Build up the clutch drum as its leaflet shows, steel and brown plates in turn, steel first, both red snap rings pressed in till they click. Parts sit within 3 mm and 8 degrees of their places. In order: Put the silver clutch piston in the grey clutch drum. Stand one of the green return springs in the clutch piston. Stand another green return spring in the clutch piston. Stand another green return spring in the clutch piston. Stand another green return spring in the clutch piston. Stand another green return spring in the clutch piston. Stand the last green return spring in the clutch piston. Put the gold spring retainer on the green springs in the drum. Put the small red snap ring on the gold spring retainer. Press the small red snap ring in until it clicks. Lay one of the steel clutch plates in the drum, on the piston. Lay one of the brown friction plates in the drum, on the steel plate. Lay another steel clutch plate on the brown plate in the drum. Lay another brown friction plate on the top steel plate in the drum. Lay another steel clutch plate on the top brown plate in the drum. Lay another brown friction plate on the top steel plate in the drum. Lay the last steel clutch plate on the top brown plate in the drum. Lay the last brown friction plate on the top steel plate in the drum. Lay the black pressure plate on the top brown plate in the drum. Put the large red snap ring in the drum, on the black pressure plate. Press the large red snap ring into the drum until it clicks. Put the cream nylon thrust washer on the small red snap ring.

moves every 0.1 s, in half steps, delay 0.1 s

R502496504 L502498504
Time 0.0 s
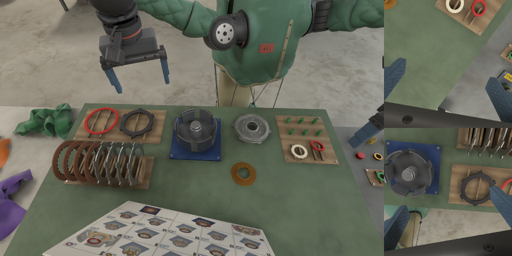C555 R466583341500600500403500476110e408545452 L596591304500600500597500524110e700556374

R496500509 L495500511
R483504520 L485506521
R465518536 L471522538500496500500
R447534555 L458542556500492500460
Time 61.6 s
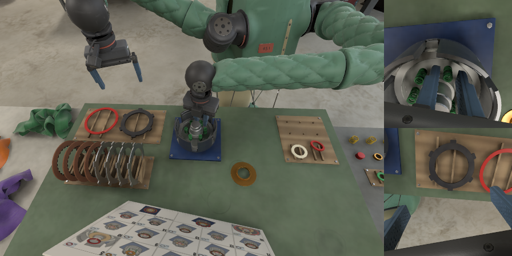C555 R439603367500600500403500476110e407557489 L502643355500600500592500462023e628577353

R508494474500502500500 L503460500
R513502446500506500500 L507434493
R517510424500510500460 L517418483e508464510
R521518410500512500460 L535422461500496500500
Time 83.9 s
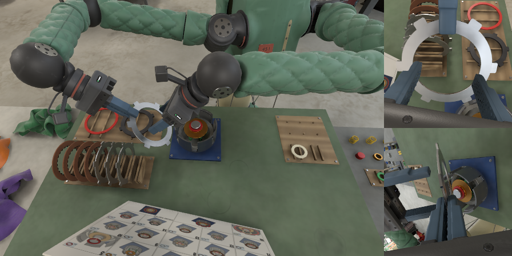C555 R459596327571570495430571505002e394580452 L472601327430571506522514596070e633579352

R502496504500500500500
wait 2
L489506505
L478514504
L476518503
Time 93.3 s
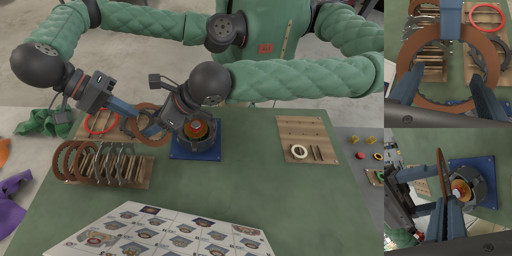C555 R459596328571571495429571506003e394581452 L467605327429570506522515596063e629581352

hold
hold
hold
R502496501500500500523
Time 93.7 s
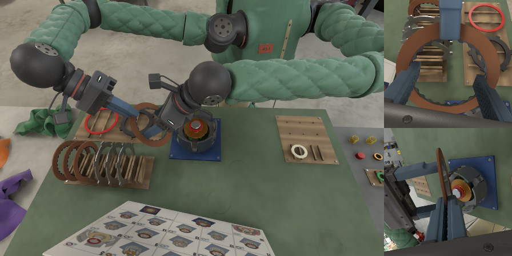C555 R459596328571571495430571506003e394581452 L467605327429570506522514596073e629581352

hold
hold
R502496504
R499494504 L503498502
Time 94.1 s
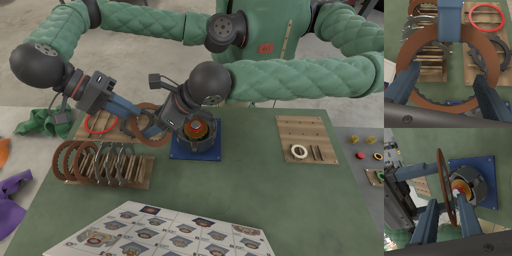C555 R459596327571571495430571506026e394581452 L467605327429570506522514596073e629581352

R489484505 L513508502
R477476501499500502500 L528522502500500497500
R464488492499500512500 L546536508500500490500
R455510483501500523500 L556544517498500482500
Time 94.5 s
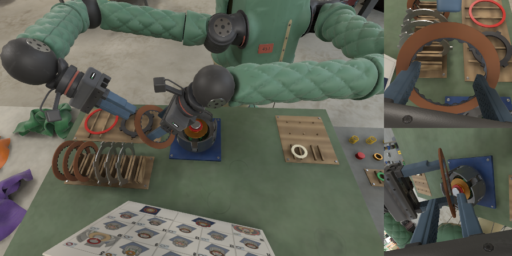C555 R456593327570571495429570505026e394581452 L470609327430571506522514596073e632582352

R459528479503500531500 L555542526498500472500
R469534478502500536500 L549536532497500466500
R478538480502500538500 L542530537498500462500
R479540481502500538496 L544528538496500461500
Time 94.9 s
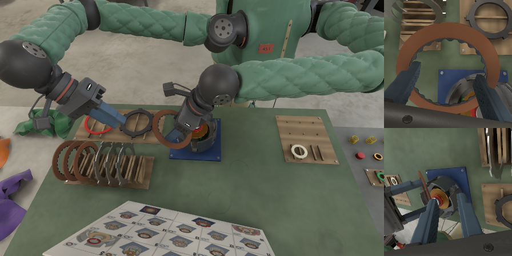C555 R448600323553585496415553506026e394580447 L481618332445584504525511596073e636576353

R482540480501500537500 L543526540496500461500
R482540480501500537500 L543526540498500462500
R484540481502500538500 L540526540498500462500
R485540482504500537500 L539528539498500462500
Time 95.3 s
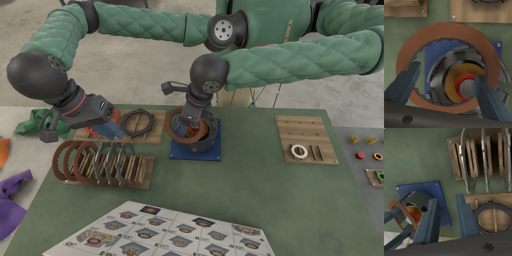C555 R444608318529596498405529507022e395580440 L489624339470595503527506596073e632565357

R487540484502500536500 L536528540496500463500
R489538485501500533500 L531528536497500466500e447472519
R494526491500500524500 L523522526498502474500
R498518496500500517500 L515516518498500482500
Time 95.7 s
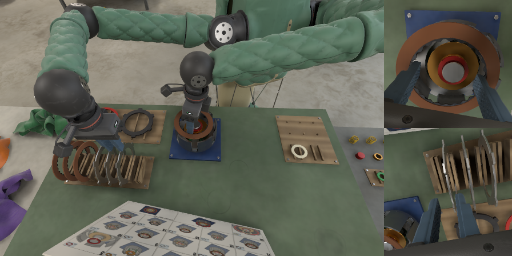C555 R441617314506600500400506507022e396581433 L496631346494600500528501596073e625557361

R500508500 L507508507
R502500501499500504500 L504500505500500497500
hold
hold
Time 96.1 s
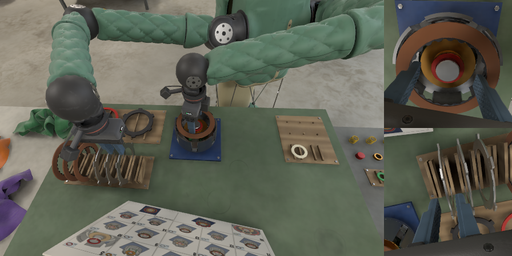C555 R441619314500600500400500507022e396581431 L497633347500600500528500596073e622555362

hold
R501508506 L498508503
R501522506 L498520503
R502530504 L500526503
R503530502 L502524501
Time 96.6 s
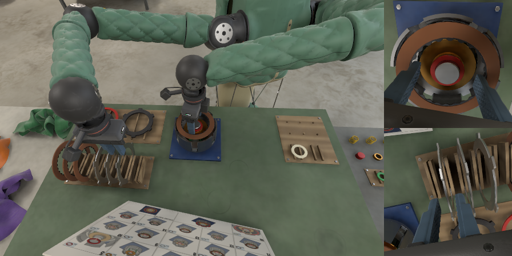C555 R441622314500600500400500507022e396581431 L497635347500600500528500596073e621556362

R503524502 L503520502
R502516504 L502514504
L502506504
R500498503 L500500503
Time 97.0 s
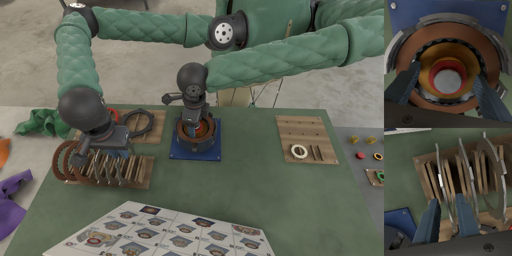C555 R441627314500600500400500507022e396581432 L497640347500600500528500596073e621559361

hold
R500496503500500500478 L502496501500500500493
hold
hold
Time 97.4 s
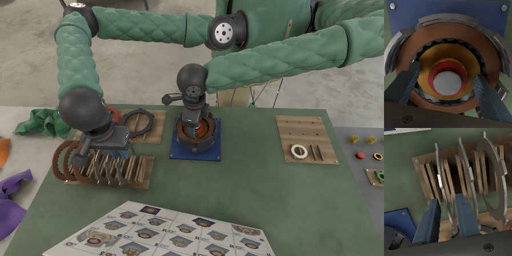C555 R441628314500600500400500507016e396581432 L497640347500600500528500596073e621559361

hold
R500492503 L500494503
R500478503 L500480503
R500458503 L499460502499500502500
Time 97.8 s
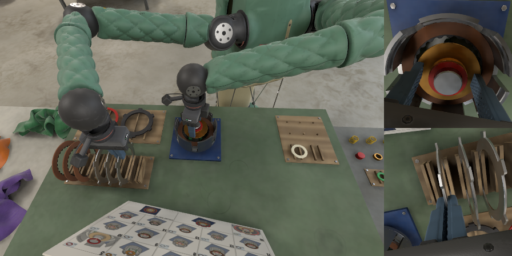C555 R441627314500600500400500507002e396581432 L497640347500600500528500596066e621559361

R502430504 L493438493500500510500
R504410505500500500500 L484424484502500521504
R509406509500500490500e500508486 L477426477504500529500
R512418514499500480500e501490506 L472434473503500534500
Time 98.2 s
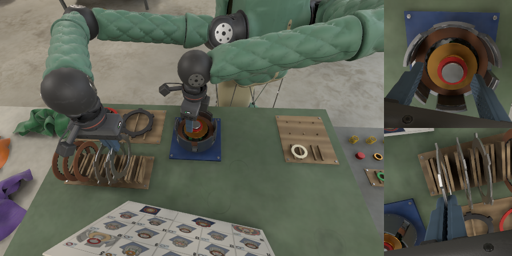C555 R441613314501600500400501507002e396581430 L494627345490600501528502596066e624557361

R514434522496500471500e499492519 L466438472501500537500
R518456527497500466500e494510523 L466440472501500537500
R524466529496500463500e493514524 L465442470502500538500
R527472528496500463500 L461444468502500538500
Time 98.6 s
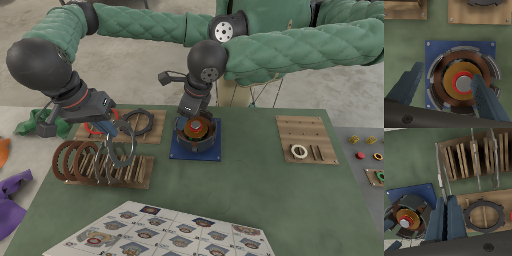C555 R444602318522598498403522507002e396579435 L487615338465594503527507596069e631561358

R531476529496500463500 L460448467502500538500
R531476532498500462500 L459448464502500538500
R534480528499500463500 L460454467502500536500
R536484525498500464500 L459462471501498533500
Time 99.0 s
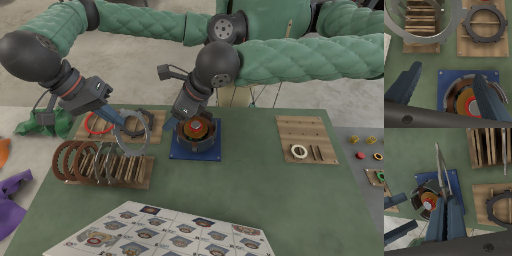C555 R450598324547588496412547506002e395579444 L479605331442582505525512596070e634570355

R538488522498500464500 L465476480502498526500
R536488518497500466500 L475488490502500518500
R529492511498500474500 L488494496
R523494506500500483500
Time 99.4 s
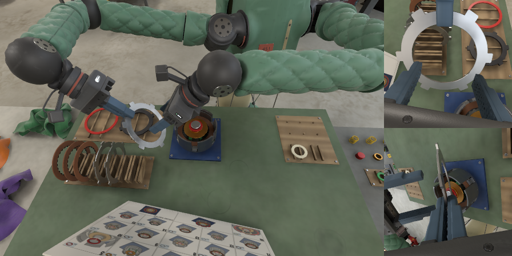C555 R457596327566575495426567506002e394581451 L472601327430571506522514596070e633578353

hold
hold
R503496502498500499500
hold
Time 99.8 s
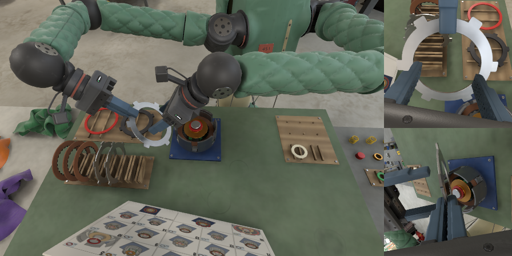C555 R459596327570571495429570506002e394582451 L472601327430571506522515596070e633579352

hold
R500496503 L499494502
L496494502
L488504504
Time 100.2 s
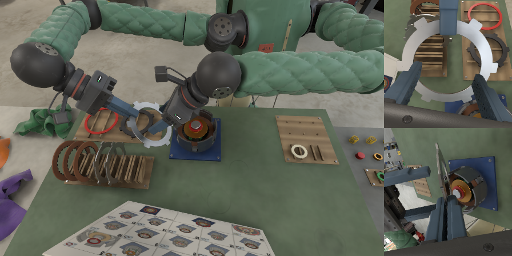C555 R459596327570571495429571505002e394582452 L471601327430571505522515596070e633579352

L481516503
L481518503
L486514502
L493504503
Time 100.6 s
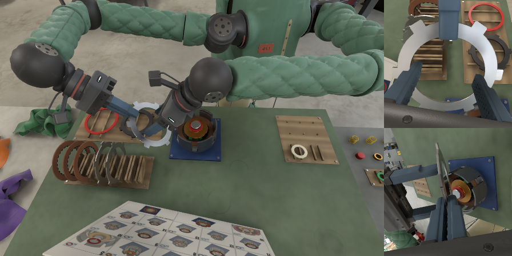C555 R459596327570571495429571505002e394582452 L468604327430571506522514596070e630580352

hold
L502496504
L502498504499500502512
hold
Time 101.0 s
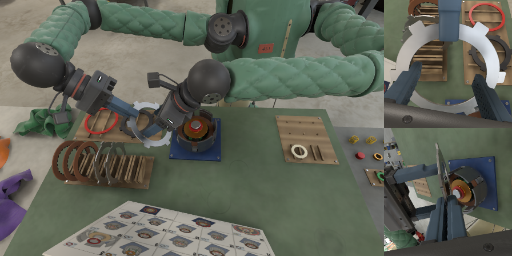C555 R459596327570571495429571505002e394582452 L467605327430571505522515596070e629581352

L500496503500500500500
hold
R500496503500500500523
hold
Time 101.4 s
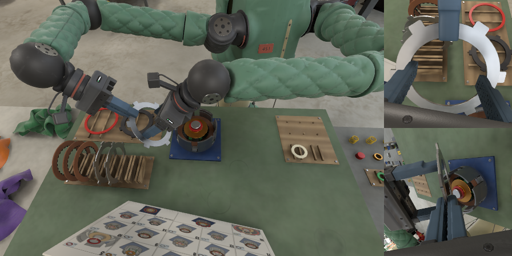C555 R459596327571571495430571505002e394582452 L467605327430571505522515596080e629581352

L503496502
R503496502
R500494503 L505498503
R489484505 L513508502
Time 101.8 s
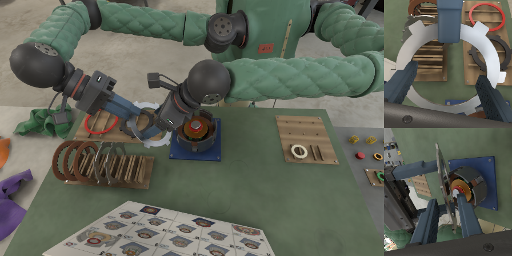C555 R459596327571571495430571506025e394582451 L467605327430571505522515596080e629581352

R472474505499500502500 L528520502e511512495
R444474500499500509500 L546536508499500492500e519504497
R421482494500500517496 L558544518498500482500
R412500490503500527500 L555542526498500472500
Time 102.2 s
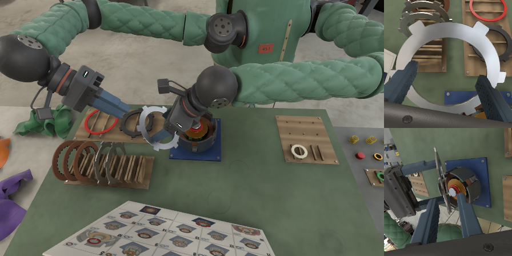C555 R451592327568573494427568505025e394582452 L473611327432573505523514596080e634581352

R413518485503500534500 L550536530498500464500
R418534484502500538500 L542530534498500462500
R421540484502500538500 L541528536498500462500
R422544482503500541500 L543526540498500462500
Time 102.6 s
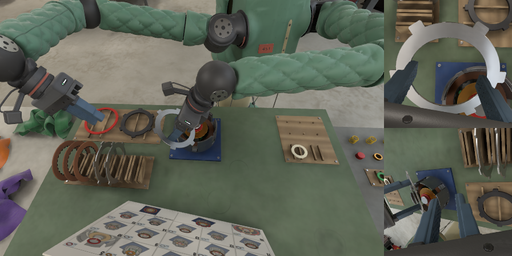C555 R433597324550587496414550506021e394580449 L483619333452587504525510596080e635573354

R425546482503500541500 L542526541498500462500
R431550481503500541500 L540526540498500462500
R432554482501500540500 L537528541496500463500
R435556484502500538500 L536528540496500463500
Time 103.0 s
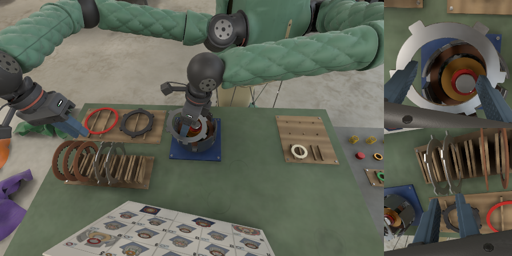C555 R418607320524597499403524507021e395577445 L491626341476597502527505596080e630562358

R443554487502500536500 L532528537497500466500
R461544490502500528500e503494478 L523522526498500474500
R479532495501500520500e503496482 L515518518500500483500
R491516499499500512500 L507506507500500490500
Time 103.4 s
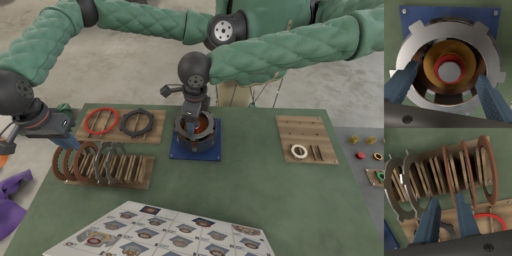C555 R407618317503600500400503508021e396575443 L496632347497600500528501596080e624556361

L504500505
hold
hold
R503508502 L502506501
R505520503 L502518501
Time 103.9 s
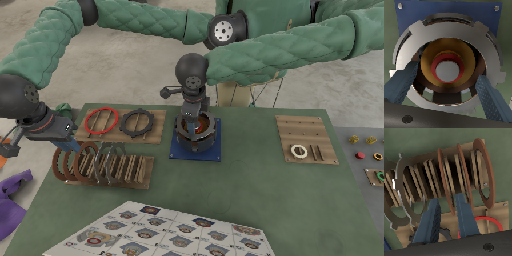C555 R407619316500600500400500507021e396574443 L497633347500600500528500596080e622556362

R504530505 L500526503
R502530504 L500526503
R500524503 L502520504
R500514503 L503512502
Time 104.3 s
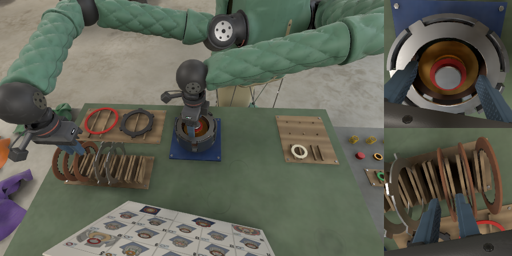C555 R407625316500600500400500507021e396574443 L497638347500600500528500596080e621558361

R500504503 L503504502
hold
L500496503
R503496502500500500478 L500494503500500500492
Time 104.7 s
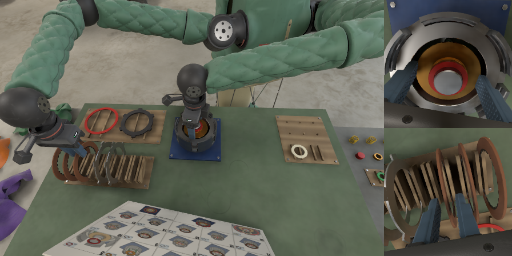C555 R407628316500600500400500507021e396574443 L497640347500600500528500596080e621559361

hold
hold
hold
R500492503 L502494501
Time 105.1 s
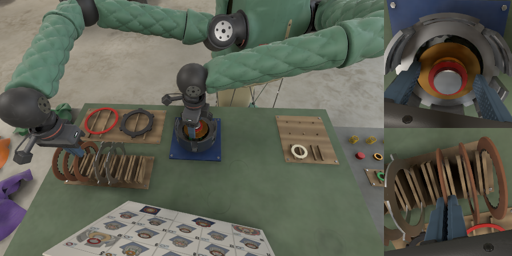C555 R407628316500600500400500507003e396574443 L497640347500600500528500596072e621559361

R500476503 L502480501e488498504
R500452503 L500462500500500503500
R502420504 L492438494499500512500
R502396504 L483424486501500520491
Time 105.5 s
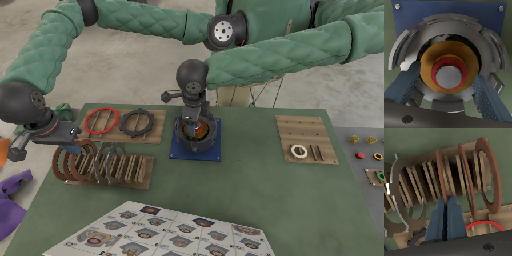C555 R407622316500600500400500507003e396574443 L497635347499600501528500596072e622557361

R503384502 L476424478501500530500
R502382501 L472432473502500536500
R506380502500500497500 L467438470502500538500
R514384505499500492500e509488467 L466440469504500537500
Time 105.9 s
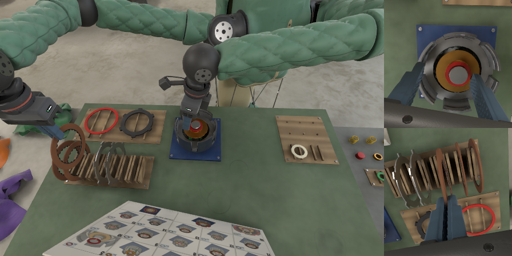C555 R407599316500600500400500507003e397573440 L491621342478597501527505596063e628558360

R537400514499500480500e517454490 L463444469504500537500
R564418520497500469500e517450504 L462444471502500538500
R588452525496500463500e501494506 L460446470502500538500
R599488526497500459500e486540502 L460448467502500538500
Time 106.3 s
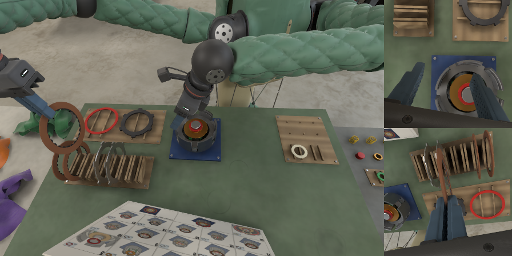C555 R416581319516599499402516508003e400565440 L483610335453588504526509596063e633565357

R602518525497500459500e479562502 L455456466502500536500
R600532524498500457500e480560511 L456464469501500533500
R601538527497500459500e483552517 L463476479502500526500
R601540527497500459500e487542522 L476486488501500520500
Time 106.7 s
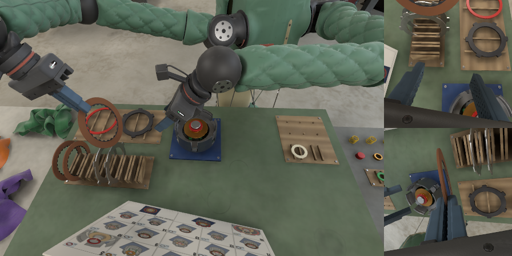C555 R436585323543590497410543507003e397573444 L474602328434575505523513596063e634574354

R599542523497500459500e490534522 L490492498
R591542520498500462500
R571534513497500469500
R550522508498500479500
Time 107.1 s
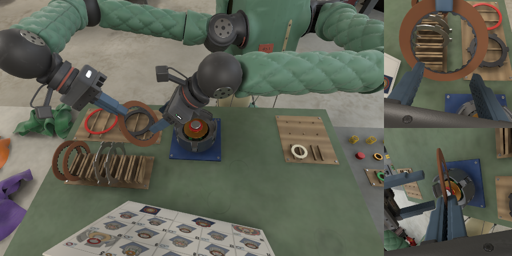C555 R455594327565576495424565506003e395578450 L472601327429571506522515596063e633579352

R528510505499500487500
hold
L502496504
hold
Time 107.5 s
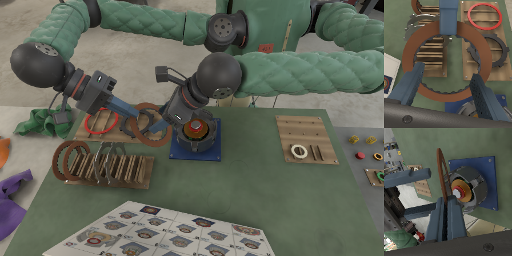C555 R459596328571571495430571506003e394580452 L472601327430571506522515596063e633579352

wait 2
L500496500
L498498499502502501500
L489508502
L481518503
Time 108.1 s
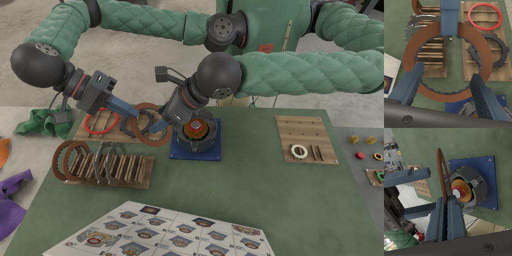C555 R459596328571571495430571506003e394580452 L471601326429571506523514596063e633579352

L479518505
L485514504
hold
hold
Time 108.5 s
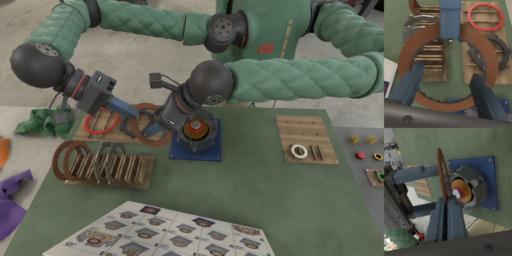C555 R459596328571571495430571506003e394580452 L468605327429570507523514596063e629582352

hold
L500496503500500500512
hold
hold
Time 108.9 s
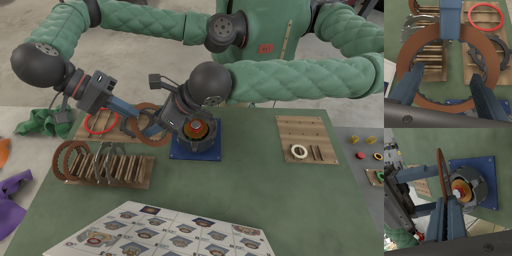C555 R459596328571571495430571506003e394580452 L467605327429570507523514596063e629582352

hold
R502496504500500500523
hold
hold
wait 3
